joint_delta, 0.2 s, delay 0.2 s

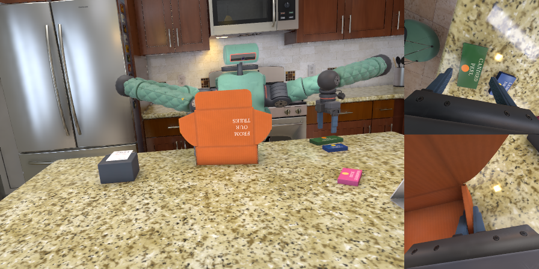R joints 113 44 -113 111 68 -65 74, 848 -178 950, 58 -2 -82, -2 -100 0, 8. L joints 131 65 -123 119 -74 85 -22, 647 370 981, 1 -1 -100, 94 34 1, 85. Torso joints 517. Base. Camera 1951 -2 1307, -96 -14 -24, -12 99 -8

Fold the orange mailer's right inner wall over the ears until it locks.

R490500498498495507503502 L497501502499499502510500 T499 B500500500
